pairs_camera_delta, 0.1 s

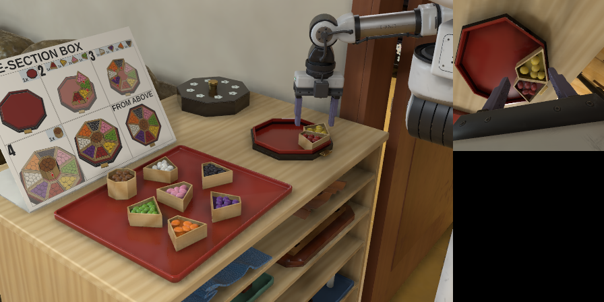R 216 -75 1390, -2 89 46, 100 1 4, 72. Base. Camera 630, 1 -89 -46

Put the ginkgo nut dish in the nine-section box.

position x=-39 y=-2 z=-42 rotation rx=+0.0 ry=-0.9 rz=-0.5 | base forward=+0 left=+0 turn_left=+0.0
